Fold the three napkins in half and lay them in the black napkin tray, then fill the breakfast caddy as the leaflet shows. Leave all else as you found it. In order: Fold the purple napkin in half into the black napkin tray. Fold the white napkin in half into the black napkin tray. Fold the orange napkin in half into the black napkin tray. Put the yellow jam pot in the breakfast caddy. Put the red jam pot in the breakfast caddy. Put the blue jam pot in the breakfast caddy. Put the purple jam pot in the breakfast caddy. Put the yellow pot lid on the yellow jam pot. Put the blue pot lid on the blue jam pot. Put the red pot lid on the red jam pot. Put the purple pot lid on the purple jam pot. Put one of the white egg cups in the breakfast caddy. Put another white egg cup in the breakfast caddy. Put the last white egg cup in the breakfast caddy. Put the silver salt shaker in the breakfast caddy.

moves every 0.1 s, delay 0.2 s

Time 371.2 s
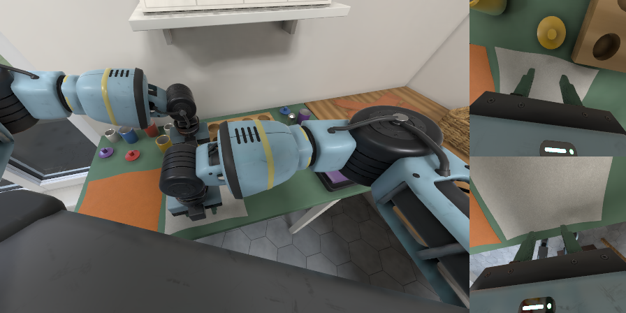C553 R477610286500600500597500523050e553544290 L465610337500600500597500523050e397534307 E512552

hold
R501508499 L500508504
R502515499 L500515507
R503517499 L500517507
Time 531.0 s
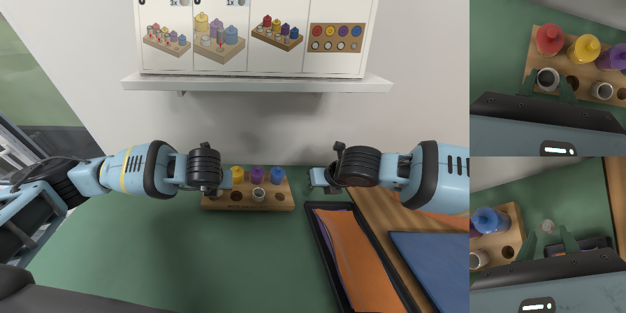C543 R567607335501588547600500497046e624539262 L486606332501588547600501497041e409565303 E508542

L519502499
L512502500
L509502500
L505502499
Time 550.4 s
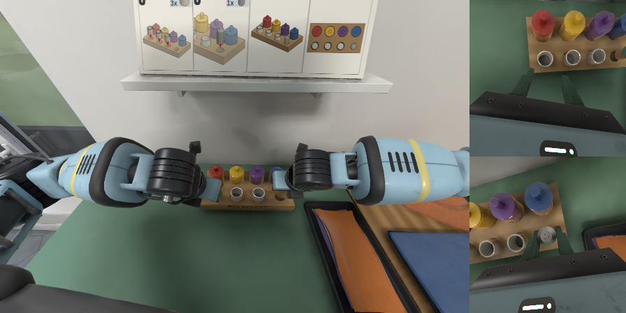C543 R539606331501588547600500497031e607538277 L480596319513588545596500471054e397560299 E508542

R500500499
R499500499
R499501499
hold
R500501500
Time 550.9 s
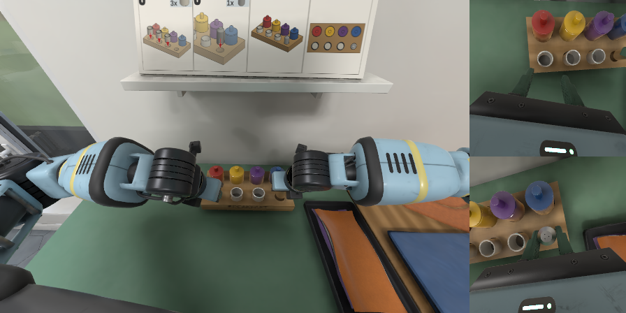C543 R538606330501588547600500497031e607538277 L480596319514588545596500471054e397560299 E508542

R500502500
R500503500
R500503500
R500504500
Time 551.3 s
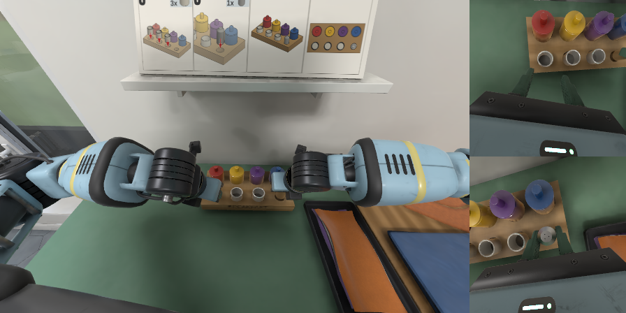C543 R538607330501588547600500497031e607539277 L480596319514588545596500471054e397560299 E508542

R500504499
R500505499
R500505500
R500506500
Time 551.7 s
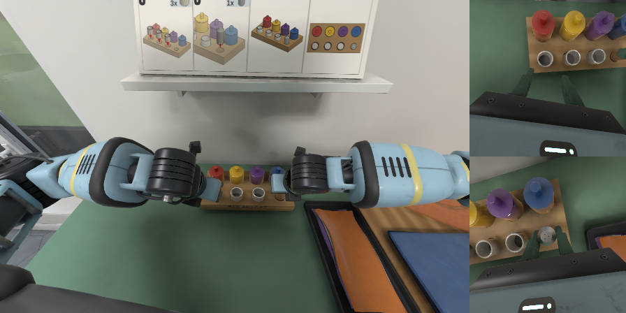C543 R538608330501588547600500497031e607540277 L480596319514588545596500471054e397560299 E508542

R500506500
R500507500
R500507500
hold
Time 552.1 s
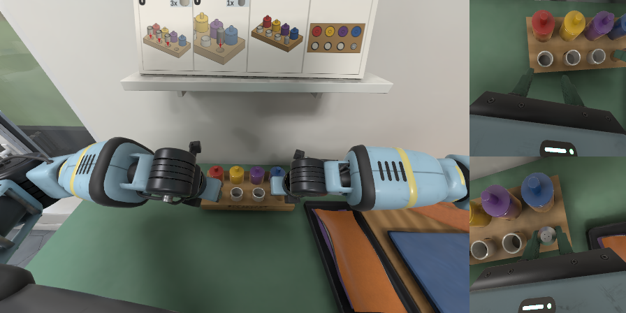C543 R538611330501588547600500497031e607541277 L480596319514588545596500471054e397560299 E508542

hold
R500501500499500500517
R500500500
hold
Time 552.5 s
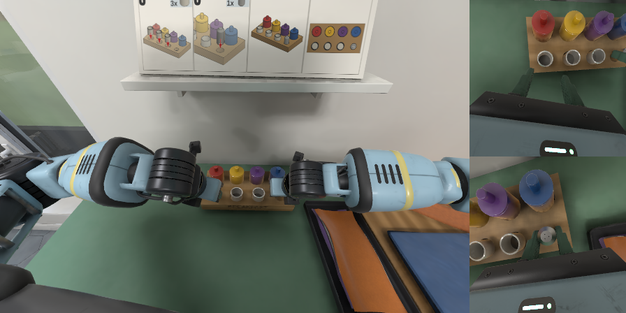C543 R538613330501588547600500497031e607543277 L480596319514588545596500471054e397560299 E508542

hold
hold
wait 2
R500490495e501491499 L493497499500500500511
R500480490e503485497 L485493499500500500522
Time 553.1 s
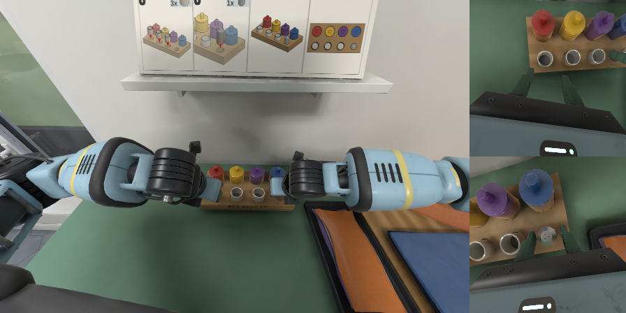C543 R538612330501588547600500497048e607542277 L480596319514588545596500471054e397560299 E508542

R500477488e506486495 L482491499
R500477488500500500521e505487495 L483492499500500500516
R503478488e507486493 L483493499
R507477488500500500540 L483492499500500500512
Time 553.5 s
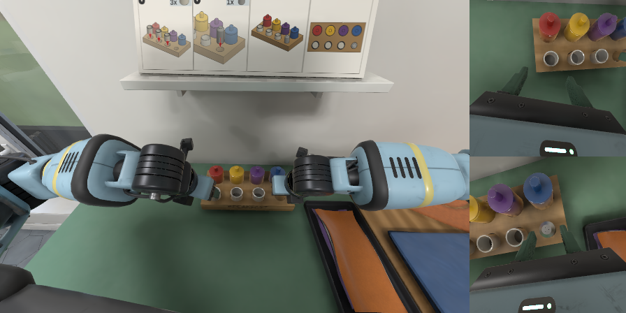C543 R538605327501588547600500497048e608537276 L475593318514588545596500471076e392558296 E508542

R514478488500500500540 L483492498
R520478487500500500540 L482492498500500500511
R525477487500500500540 L482492499
R526479487500500500539 L484492500
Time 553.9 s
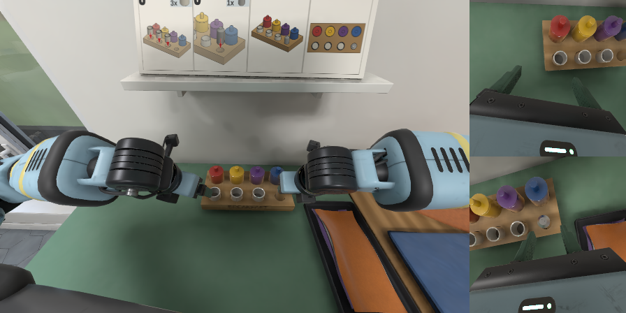C543 R542596321501588547600500497056e613532271 L468590317514588545596500471099e385556291 E508542

R517488492 L491496499
L497499500
hold
hold
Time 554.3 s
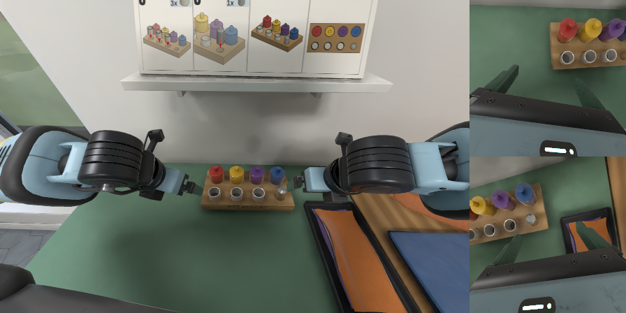C543 R551587316501588547600501498110e622529262 L461587317514588545596500471110e378554287 E508542

hold
hold
hold
R500500500
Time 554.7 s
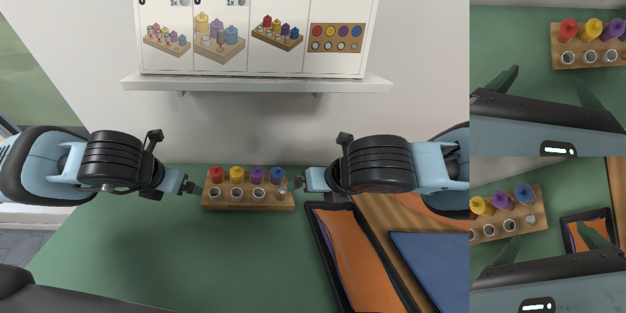C543 R551587316501588547600500497110e622529262 L461587317514588545596500471110e378554287 E508542

hold
hold
hold
hold
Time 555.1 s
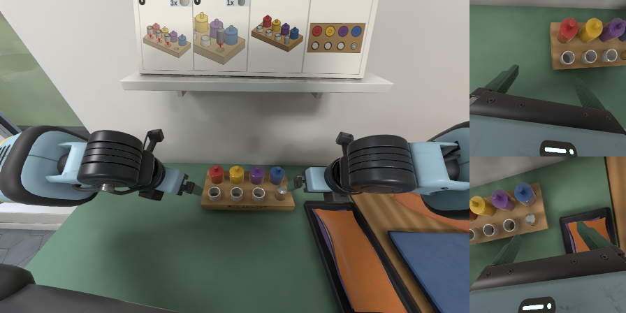C543 R551587316501588547600500497110e622529262 L461587317514588545596500471110e378554287 E508542

hold
hold
hold
hold
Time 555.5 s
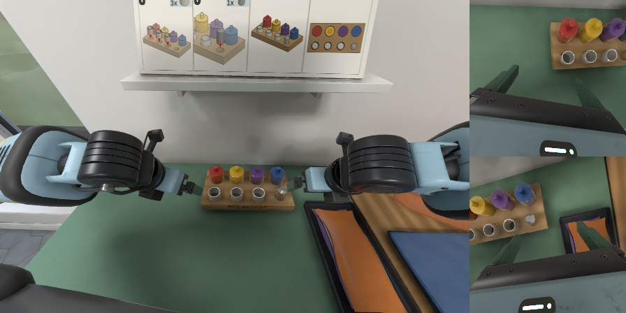C543 R551587316501588547600500497110e622529262 L461587317514588545596500471110e378554287 E508542

done
